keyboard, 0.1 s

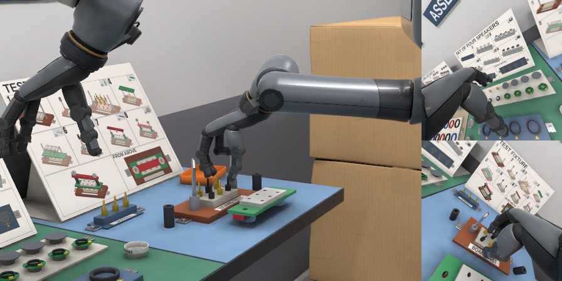R 10 335 1305, -6 100 4, -84 -7 54, 33, tips 17 21 124, 26 70 125, 6 71 125, -13 40 67. L -228 204 962, 0 100 0, 98 0 -22, 96, tips 17 13 122, 29 -106 123, 6 -107 125, -18 -107 121. Camera 419, -1 20 98, 100 3 0

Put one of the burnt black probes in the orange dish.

R> a5 f1 w1 x17 thumb 0 2 0
